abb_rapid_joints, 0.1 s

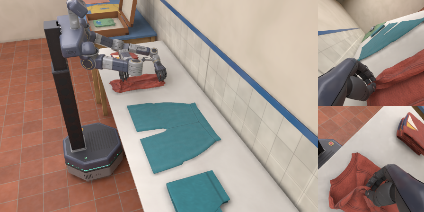R joints 27 86 -103 114 82 -65 -3, 316 -41 62, 0 -37 -93, -1 93 -37, 0, tips 15 42 123, 22 56 125, 4 55 124, -13 51 122, -27 53 110. L joints 1 64 -60 28 114 -64 -87, 603 -87 35, 1 -41 -91, -2 91 -41, 0, tips 16 -44 122, 21 -58 125, 4 -57 125, -13 -53 122, -28 -55 109. Torso joints 542. Base. Camera -24 -1840 1226, 26 74 -62, 95 -33 1
T_ROB_R: MoveAbsJ [27.4,86.4,-102.8,114.1,82.1,-64.8,-3.1], vmax, fine, tool0;
T_ROB_R: g_MoveTo 0.0;
T_ROB_R: Set_thumb [15.3,41.9,123.1];
T_ROB_R: Set_index [21.7,56.3,125.5];
T_ROB_R: Set_middle [3.8,55.4,123.9];
T_ROB_R: Set_ring [-12.9,51.0,121.8];
T_ROB_R: Set_little [-27.5,53.1,109.5];
T_ROB_L: MoveAbsJ [1.4,63.8,-59.9,28.5,114.5,-63.6,-87.3], vmax, fine, tool0;
T_ROB_L: g_MoveTo 0.0;
T_ROB_L: Set_thumb [15.8,-43.6,121.9];
T_ROB_L: Set_index [20.6,-58.5,124.9];
T_ROB_L: Set_middle [3.7,-57.0,124.5];
T_ROB_L: Set_ring [-12.6,-53.1,121.5];
T_ROB_L: Set_little [-28.0,-55.2,109.1];
Set_torso [541.8];
Set_base [0.0,0.0,0.0];

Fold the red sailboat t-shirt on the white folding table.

T_ROB_R: MoveAbsJ [25.5,86.0,-102.8,112.8,81.9,-65.2,-2.4], vmax, fine, tool0;
T_ROB_R: Set_thumb [16.9,55.0,118.1];
T_ROB_R: Set_index [20.1,46.5,122.2];
T_ROB_R: Set_middle [4.0,53.3,122.9];
T_ROB_R: Set_ring [-12.9,51.8,121.8];
T_ROB_R: Set_little [-27.3,54.0,109.5];
T_ROB_L: MoveAbsJ [1.7,63.3,-59.5,28.4,114.7,-64.0,-88.0], vmax, fine, tool0;
T_ROB_L: Set_thumb [16.9,-51.4,118.5];
T_ROB_L: Set_index [20.5,-50.7,122.3];
T_ROB_L: Set_middle [4.1,-54.6,123.3];
T_ROB_L: Set_ring [-12.6,-53.1,121.6];
T_ROB_L: Set_little [-27.9,-55.2,109.1];
Set_base [0.2,-0.2,0.0];
